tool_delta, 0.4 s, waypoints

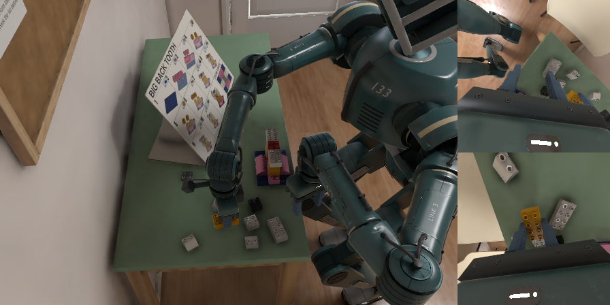R -37 920 576, 0 100 -1, -20 1 98, 30. L 165 865 573, 0 100 0, -88 0 -47, 51. Base. Camera 1694, -2 76 65, 100 3 0

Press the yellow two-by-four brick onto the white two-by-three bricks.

R451540430500499456489 L500500499 B500500500
